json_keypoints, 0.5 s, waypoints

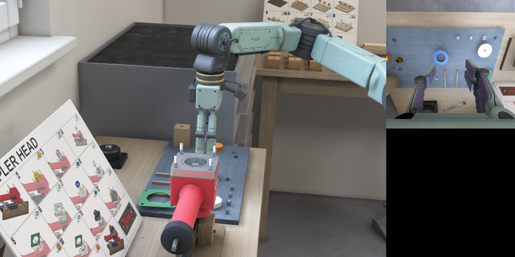R 673 -99 108, 0 0 -100, 26 97 0, 64. Base. Camera 869 1217 628, -11 -93 -34, -99 11 3
{"arm": {"points": [672.7, -99.6, 227.6, 662.3, -139.5, 107.5, 683.7, -58.7, 107.8]}, "base": [0.0, 0.0, 0.000]}

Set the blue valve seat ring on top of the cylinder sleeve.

{"arm": {"points": [664.8, -128.6, 164.3, 654.3, -168.8, 44.2, 675.9, -88.0, 44.4]}, "base": [0.0, -0.2, 0.000]}
